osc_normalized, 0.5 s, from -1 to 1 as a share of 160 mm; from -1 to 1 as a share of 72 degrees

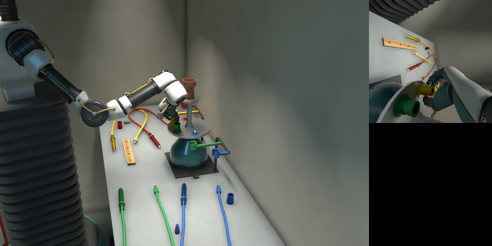R 542 -316 224, 52 17 -84, -31 95 0, 28, tips 15 26 125, 24 68 126, 6 68 126, -10 40 66, -21 39 59. Base. Camera -152 -1603 922, 45 77 -44, 87 -50 1

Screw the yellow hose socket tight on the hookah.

[-0.005, -0.001, 0.010, 0.004, 0.003, 0.115, 0.42, 0.000, 0.000, 0.000, 0.000, 0.000, 0.000, 0.000, 0.000, 0.000, 0.000, 0.000, 0.000, 0.000, 0.000, 0.000, 0.000, 0.000, 0.000]
